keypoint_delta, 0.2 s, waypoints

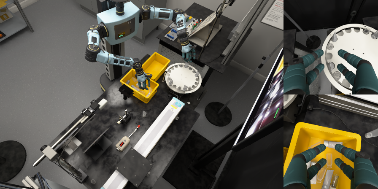R 100 1209 822, 37 88 -30, -43 -12 -90, 19, tips 19 -18 131, 19 17 130, -19 17 130, -19 -18 130. L 448 1102 1030, 46 81 -36, -68 5 -73, 30, tips 19 23 131, 19 -23 131, -19 -23 131, -19 23 131. Base. Camera 2110, 5 85 53, 100 -5 0

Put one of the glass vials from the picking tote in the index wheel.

R500552500496499494502500505t500504499i500494498m500494498r500506499 L500500500503500503497500497t500499500i500500500m500500500r500500500 B500500500
